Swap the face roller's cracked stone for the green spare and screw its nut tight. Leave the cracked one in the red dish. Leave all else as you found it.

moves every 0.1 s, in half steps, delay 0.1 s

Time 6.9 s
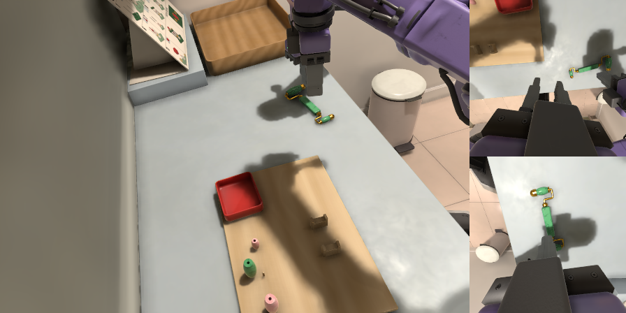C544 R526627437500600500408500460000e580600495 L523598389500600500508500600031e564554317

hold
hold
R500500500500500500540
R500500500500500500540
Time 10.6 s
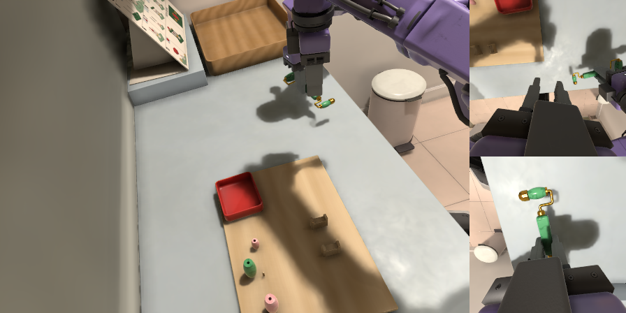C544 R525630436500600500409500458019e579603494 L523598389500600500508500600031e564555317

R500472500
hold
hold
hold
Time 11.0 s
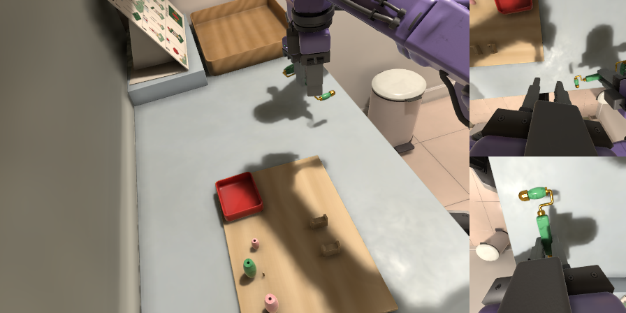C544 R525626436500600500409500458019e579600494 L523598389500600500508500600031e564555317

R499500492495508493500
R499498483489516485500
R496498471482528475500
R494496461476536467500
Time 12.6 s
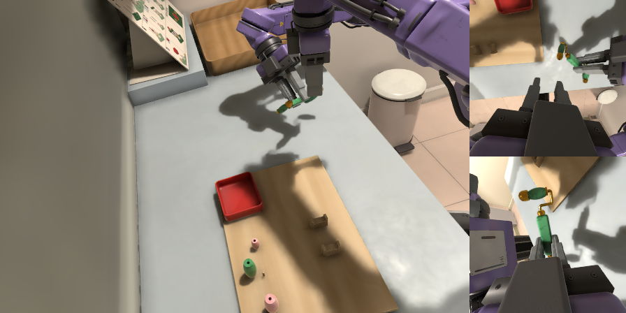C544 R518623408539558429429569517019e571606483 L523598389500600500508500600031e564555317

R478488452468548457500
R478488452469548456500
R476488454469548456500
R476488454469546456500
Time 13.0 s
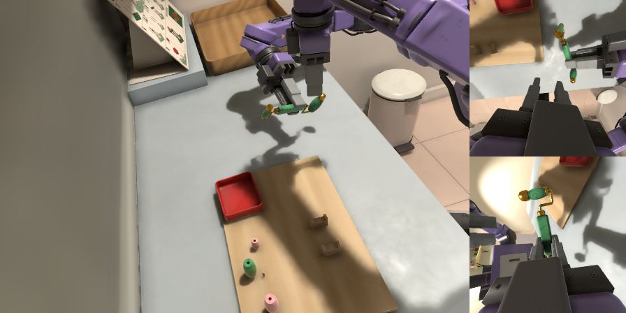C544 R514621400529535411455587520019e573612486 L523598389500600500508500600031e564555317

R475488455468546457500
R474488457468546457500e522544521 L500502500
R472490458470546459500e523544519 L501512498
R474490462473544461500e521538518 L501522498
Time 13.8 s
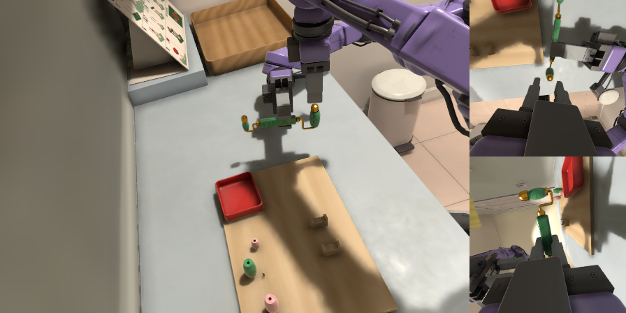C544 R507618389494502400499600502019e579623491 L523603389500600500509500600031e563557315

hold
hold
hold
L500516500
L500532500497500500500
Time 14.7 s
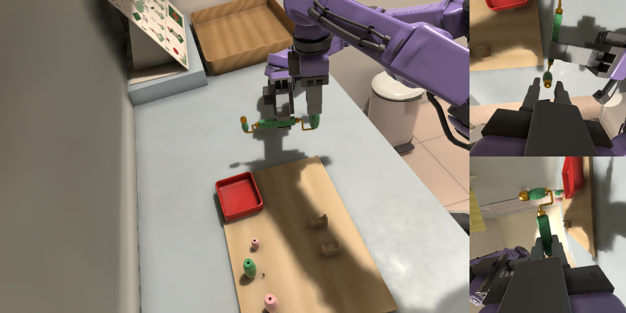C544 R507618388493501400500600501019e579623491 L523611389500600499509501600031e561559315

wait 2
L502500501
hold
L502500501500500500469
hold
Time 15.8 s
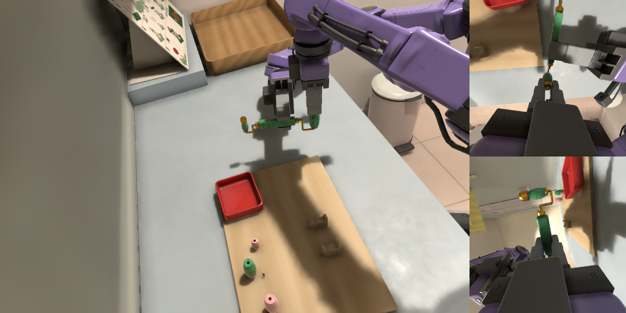C544 R507618388493502400500600502019e579623491 L523612389500600499503501600015e560560315

L500500500500364503500
L500500500500356503500
L500500500502354501500
L500500500500354503500
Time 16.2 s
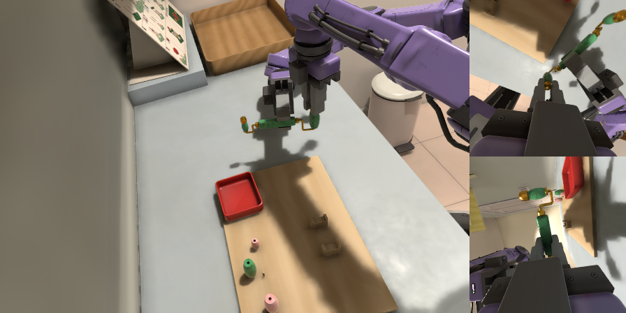C544 R507618388493502400500600502019e579623491 L523612389500600499434500575015e561559315

L500500500500354503500
L500500500500354503500e509490505
L500500500500354503500
L501500498500354503500
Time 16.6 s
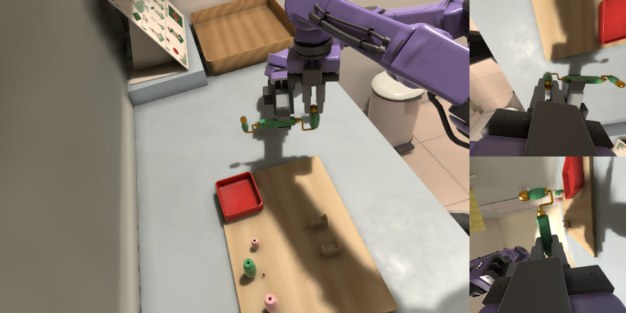C544 R507618388493501400500600501019e579623491 L523612389500600499400500501015e562558316

L501500498500354503500
L501500498500352503500
L500500500500352503500
L500500500499354502500
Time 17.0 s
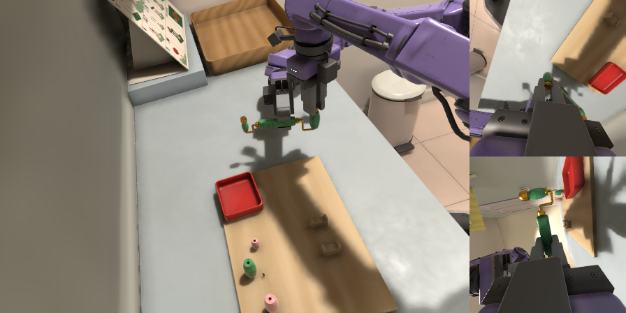C544 R507618388493501400500600501019e579623491 L523612389500600499432499427015e563557316

L500500500499354502500e511488509
L501500498499354502500
L501500498499354502500
L503500500499354502500
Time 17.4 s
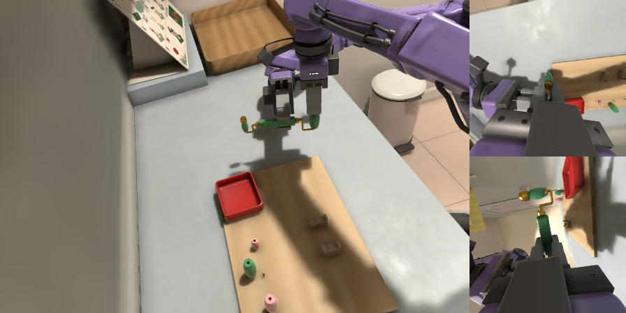C544 R507618388493501400500600501019e579624491 L523612389500600499509499400015e564555317

L500500500499354502500
L500500500499354502500
L500500500499352502500
L501500498499352502500e515484510
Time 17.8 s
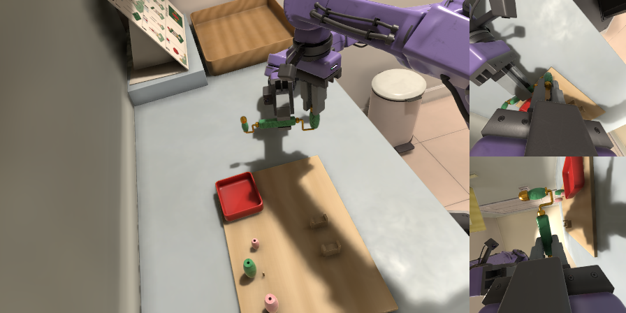C544 R507618388493501400500600501019e579624491 L523612389500600499580499439015e566554318

L503500500499354502500
L503502500499354502500
L502500501499354502500
L500500500499378502500
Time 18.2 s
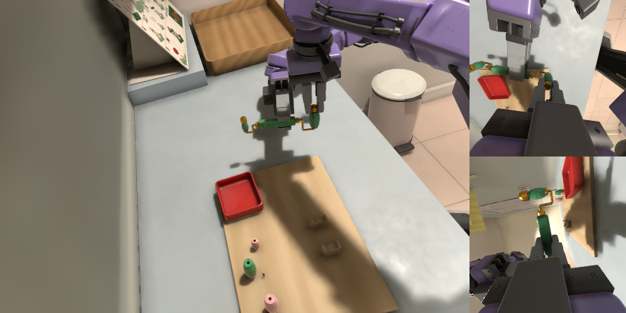C544 R507618388493501400500600501019e579624491 L523612389500600499598500519015e568551320

L500500500500422500500
hold
hold
hold
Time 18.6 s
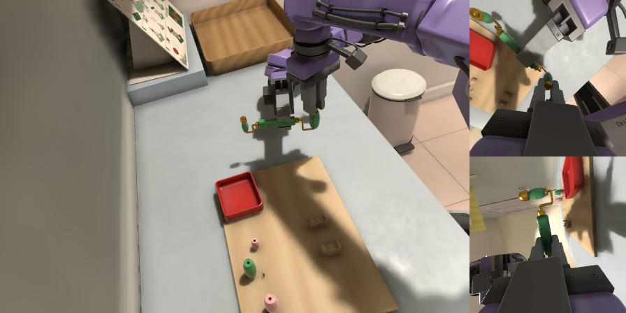C544 R507618388493501400500600501019e579623491 L523612389500600499581500559015e569550320

hold
L500500500500546500511
L500500500500594500500
L501500498498630499500
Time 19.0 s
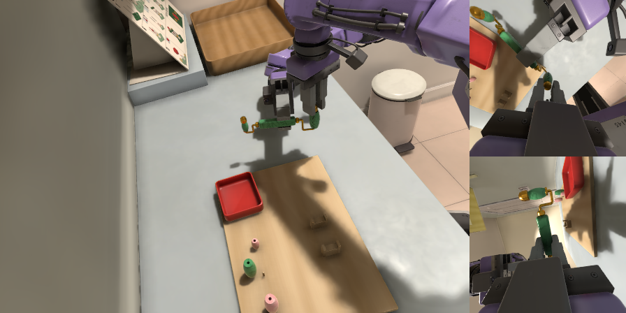C544 R507618388493501400500600501019e579623491 L523612389500600499587500550026e569551320

L501500498498642499500
L500500500498646499500
L500500500500646497500
L500500500500646497500
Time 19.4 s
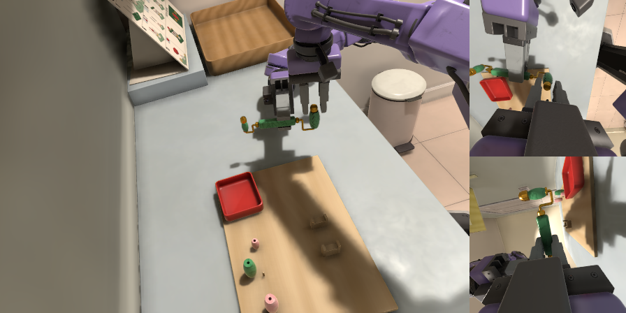C544 R507618388493501400500600501019e579623491 L523612389500600498596499472026e566553318

L500500500500646497500e494508495
L500500500501646498500
L500498500500646500500
L500500500500646500500
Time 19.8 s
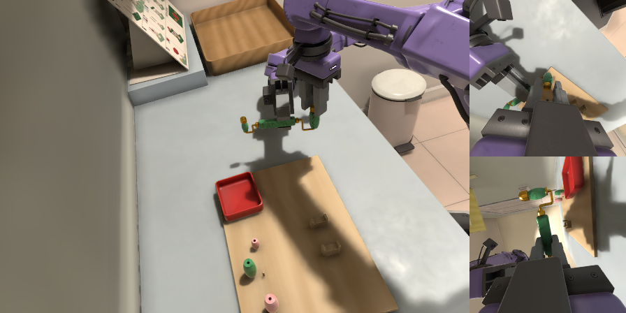C544 R507618388493501400500600501019e579623491 L523612389500600498544499410026e565555317

L501500498498646499500
L500500500500646497500
L502498501500646497500
L500500500501648498500
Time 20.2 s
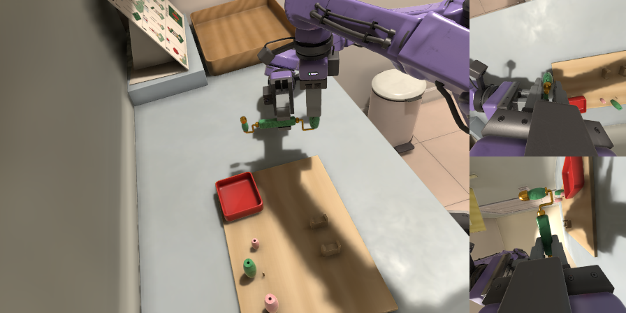C544 R507618388493501400500600501019e579623491 L523612389500600498463498407026e563556316

L500500500501648498500
L500500500500646500500
L500498500498646499500
L500500500498646499500
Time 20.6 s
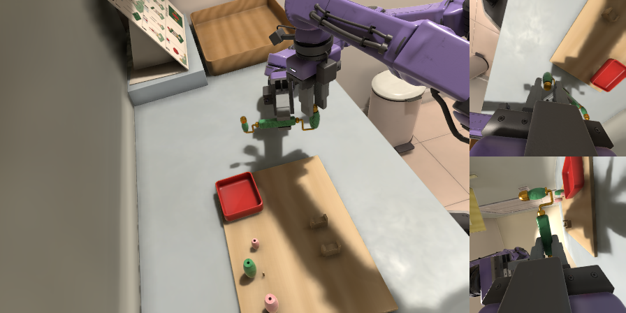C544 R507618388493501400500600501019e579623491 L523612389499600499406499466026e562558315

L502500501500646497500
L500500500500646497500
L501500498500646497500
L501500498500646500500e500500500
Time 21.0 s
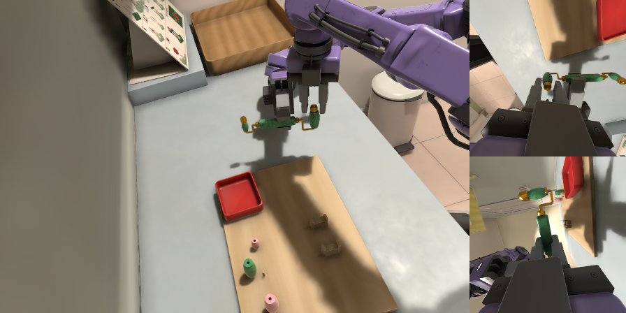C544 R507618388493501400500600501019e579623491 L523612389500600499411500546026e561559315

L503500500500646497500
L502500501500646497500
L500498500500640497500
L500500500500600500500
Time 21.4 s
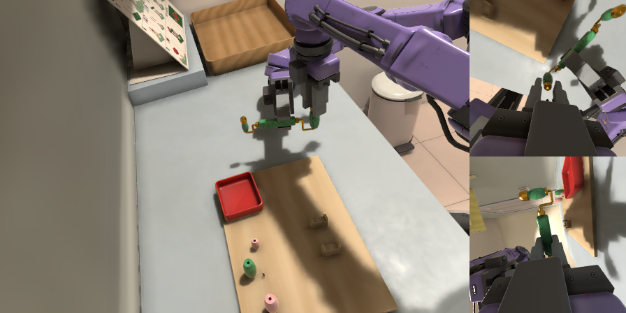C544 R507618388493501400500600501019e579623491 L523612389500600499475501597026e561560315

L500500500500556500500
hold
hold
hold
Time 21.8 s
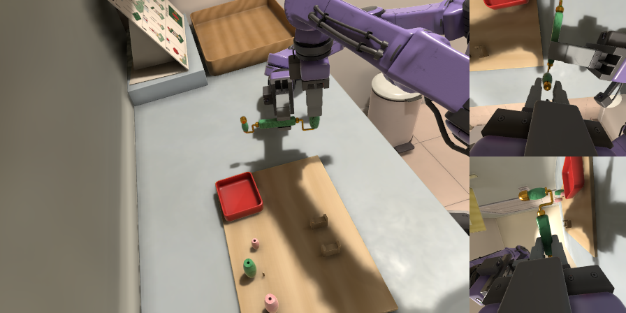C544 R507618388493501400500600501019e579623491 L523612389500600499509501600026e560560315

hold
L501500498500452500474
L501498498502406501500
L500498500500370503500
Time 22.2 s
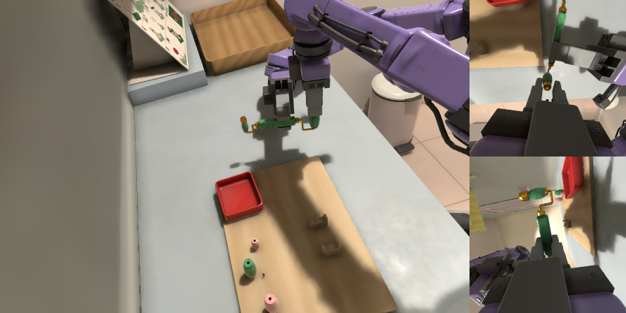C544 R507618388493501400500600501019e579623491 L523612389500600499489501599015e560560315

L500498500500358503500
L500500500499354502500
L500500500502354501500
L500498500500354503500
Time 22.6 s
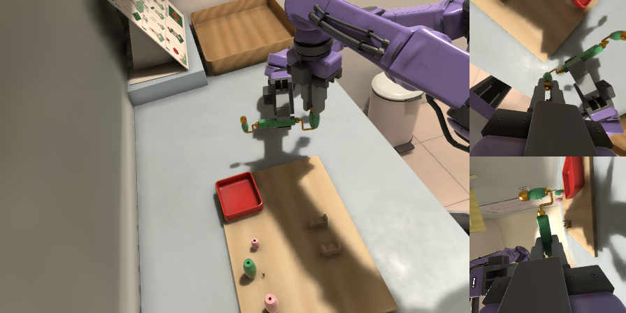C544 R507618388493501400500600501019e579623491 L523612389500600499420500560015e561559315

L500498500500354503500e509488502
L500498500500354503500
L500498500500354503500
L501500498500354503500
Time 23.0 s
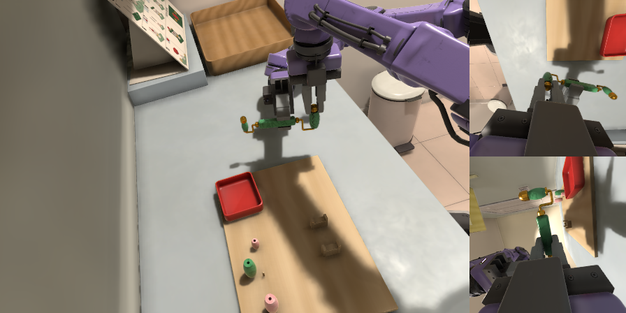C544 R507618388493501400500600501019e579623491 L523612389500600499402500481015e562558316

L501500498500354503500
L501500498500352503500
L501498498499352502500
L500498500499354502500
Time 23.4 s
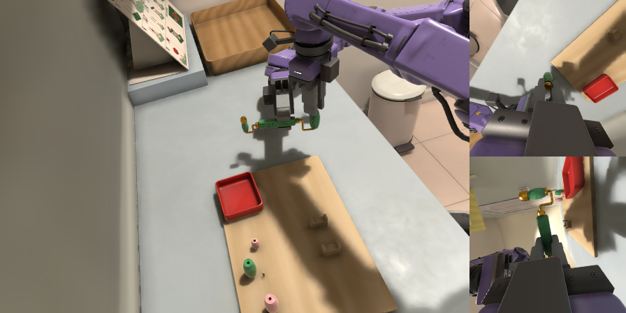C544 R507618388493501400500600501019e579623491 L523612389500600499449499414015e563557316

L500498500499354502500e512486510
L500498500499354502500
L501500498499354502500
L503498500499354502500
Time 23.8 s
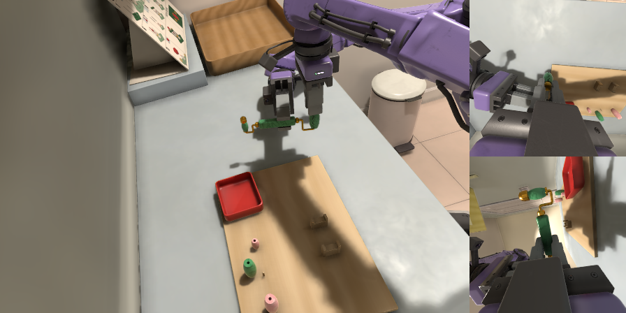C544 R507618388493501400500600501019e579624491 L523612389500600499529499404015e564555317

L501500498499354502500
L501498498499354502500
L500498500499352502500
L502498501499352502500
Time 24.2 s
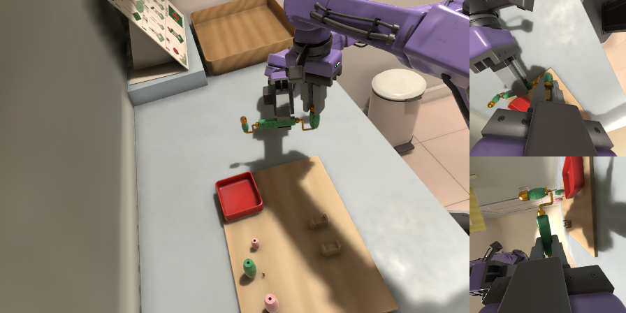C544 R507618388493501400500600501019e579623491 L523612389500600499590499457015e566553318

L502500501499354502500
L500500500499354502500e518482513
L501500498499362502500
L501498498499400502500
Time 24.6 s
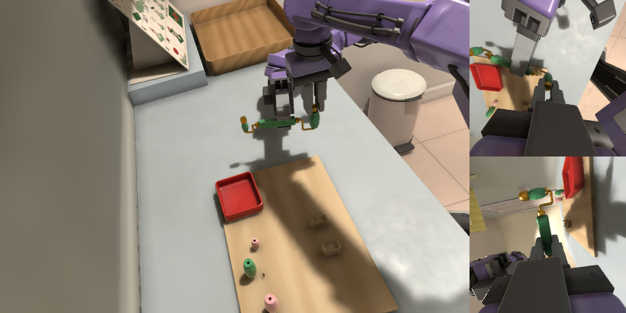C544 R507618388493501400500600501019e579623491 L523612389500600499593500538015e568551320

L501498498500444500500
hold
L500500500
hold
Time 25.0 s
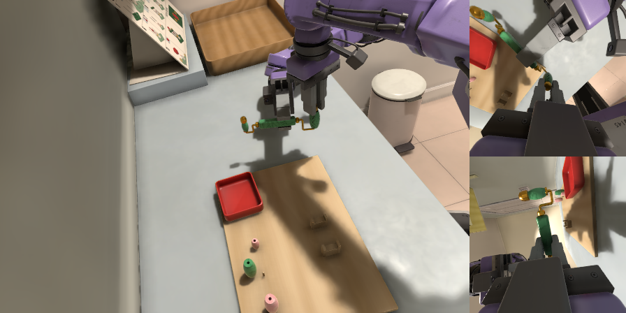C544 R507618388493501400501600501019e579623491 L523612389500600499581500559015e569550320

hold
L502500501500546500511
L500500500498594499500
L501500498498630499500
L500500497498642499500
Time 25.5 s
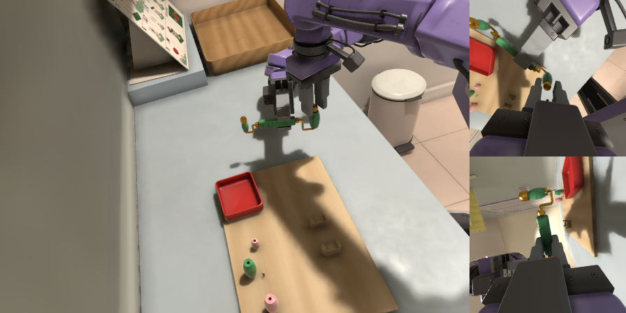C544 R507618388493501400500600501019e579623491 L523612389500600499594500533026e568551319

L500498500500646500500
L500500500500646497500
L500498500500646497500
L500500500500646497500
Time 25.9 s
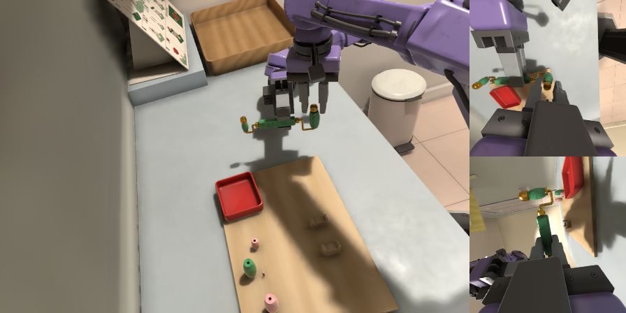C544 R507618388493501400500600501019e579623491 L523612389500600498588499453026e565554318

L500500500500646500500
L500500500500646500500
L501500498500646500500
L501500498500646497500
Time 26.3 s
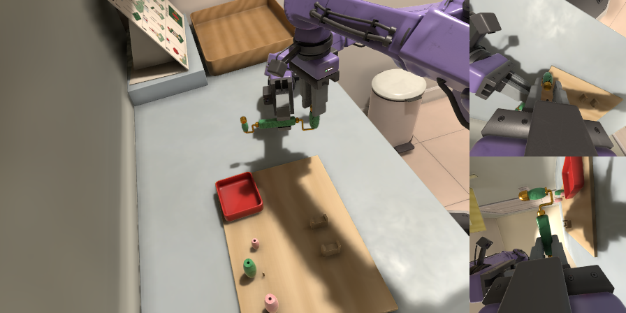C544 R507618388493501400500600501019e579623491 L523612389500600498524498403026e564556317

L500500500500648497500e497504497
L500500500500648497500
L502498501501646498500
L502498501500646500500
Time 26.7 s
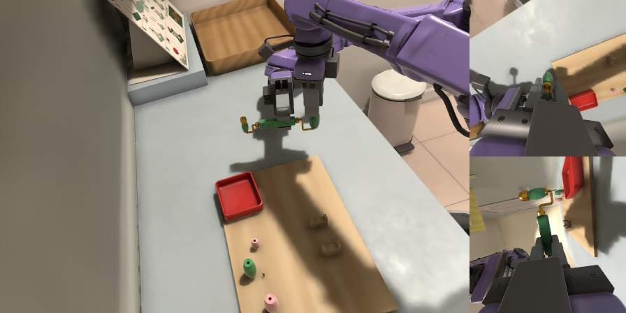C544 R507618388493501400500600501019e579623491 L523612389500600498444499417026e563557316

L500500500500646500500
L500500500498646499500
L500500500500646497500
L500500500500646497500
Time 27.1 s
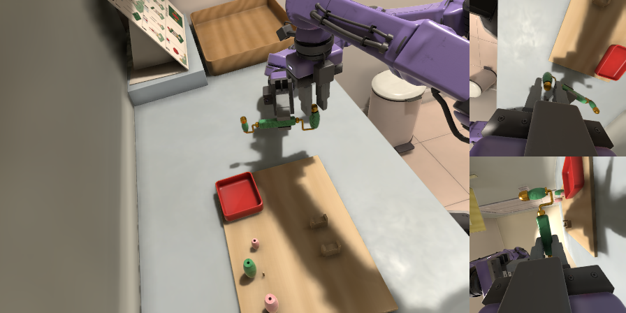C544 R507618388493501400500600501019e579623491 L523612389499600499401499486026e562558315

L500500500500646497500
L500500500498646499500
L500498500500646500500
L502498501500646497500
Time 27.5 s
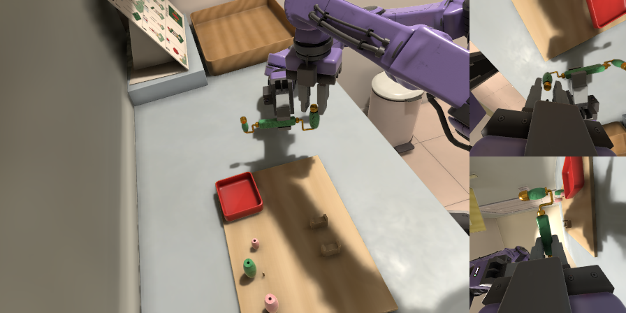C544 R507618388493501400500600501019e579623491 L523612389499600499423500564026e561559315

L503500500500646497500
L501500498500640497500
L500500500500600500500
L500500500500556500500
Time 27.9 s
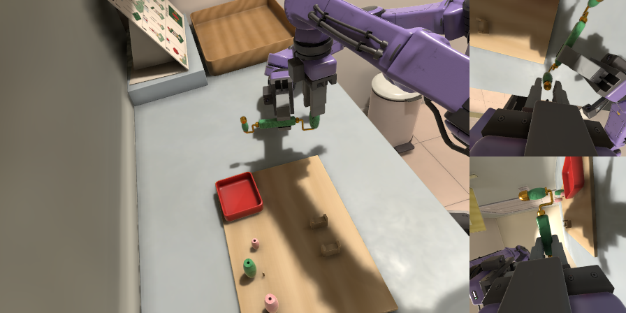C544 R507618388493501400500600501019e579623491 L523612389500600499494501600026e560560314

hold
hold
hold
hold
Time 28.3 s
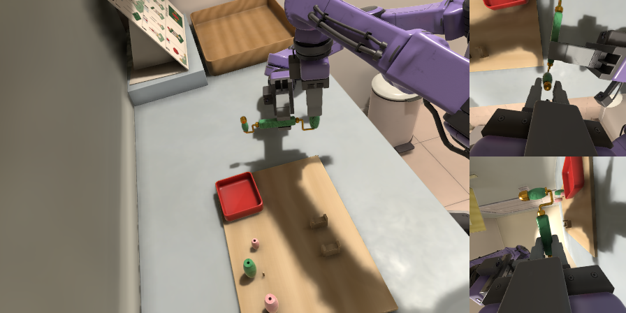C544 R507618388493501400500600501019e579623491 L523612389500600499509501600026e560560314

L500498500500454500474
L500498500500406500500
L500498500500370503500e507490504
L500500500500358503500
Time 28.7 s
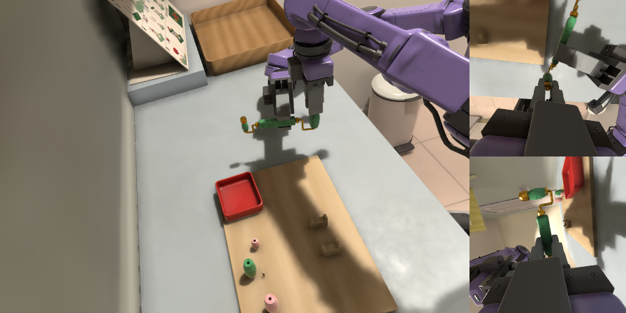C544 R507618388493501400500600501019e579623491 L523612389500600499470501595014e560560315

L500500500500354503500
L501500498502354501500
L500500500500354503500
L500500500500354503500
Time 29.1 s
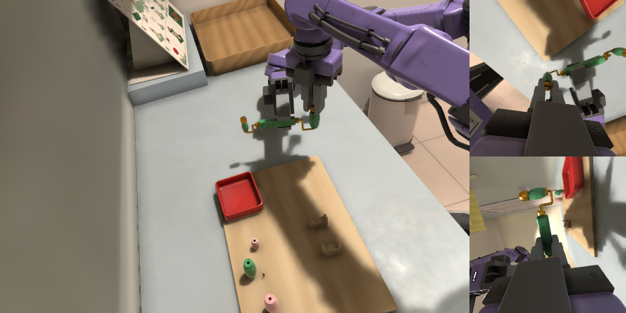C544 R507618388493502400500600502019e579623491 L523612389500600499409500542014e561559315

L500498500500354503500
L500498500500352503500
L501498498500352503500e509490505
L501500498500354503500
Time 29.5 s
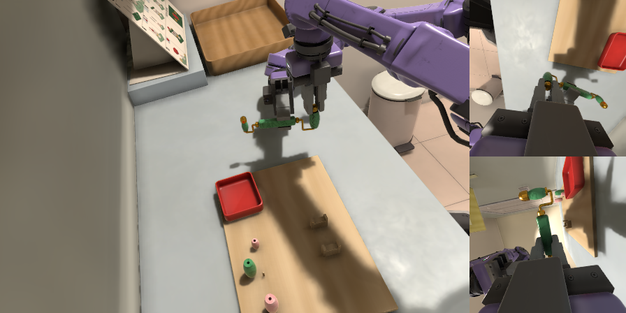C544 R507618388493501400500600501019e579623491 L523612389500600499408499460014e562558316

L501500498500354503500
L500498500500354503500
L500498500499354502500
L500498500499354502500
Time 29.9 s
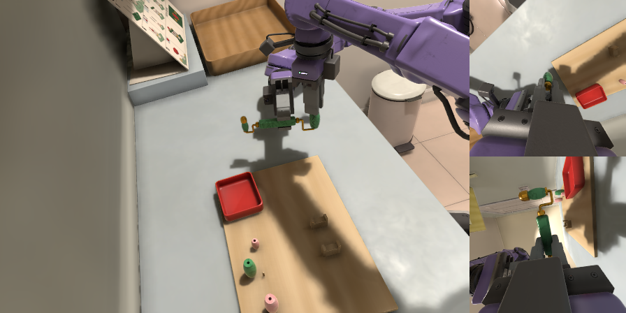C544 R507618388493501400500600501019e579623491 L523612389500600499467499405014e563557316

L501500498499354502500e512486508
L501500498499354502500
L501500498499352502500
L503498500499352502500
